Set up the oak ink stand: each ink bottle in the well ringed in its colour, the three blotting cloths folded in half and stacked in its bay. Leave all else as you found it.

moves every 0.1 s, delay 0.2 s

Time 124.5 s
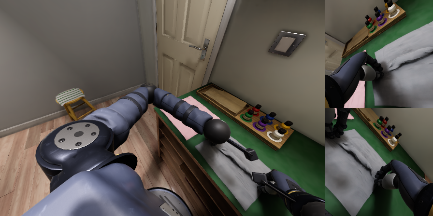C546 R588620266500600500568500574003t516543624i521558626m504564625r487554621l472555609e627558190 L560620308500600500429500430002t515459625i521443626m504440625r487449622l473447610e484578347

Li499512496
hold
R501497500 L500497501
R501493501 L500488501
R501495501 L500486501
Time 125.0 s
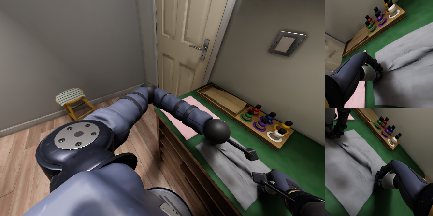C546 R588620266500600500568500574001t516545624i521558626m504564625r487554622l472556610e627558190 L560620308500600500429500430001t515458625i521443626m505441625r487449622l473447609e484578347

L500491500
Rt502509496 L500497500
hold
hold
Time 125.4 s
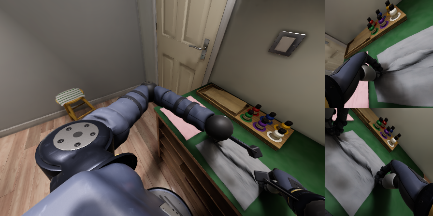C546 R588618266499600500568500574000t514550622i521556626m505560624r487554622l472556610e626557190 L560615308500600500429500430000t515456624i521443627m505442624r487449622l473447609e484576348

hold
R501492501499500500500 L500495500
R501486502 L500491500
R501490502 L500490500t502485494
R500497500t503508497 L500491500
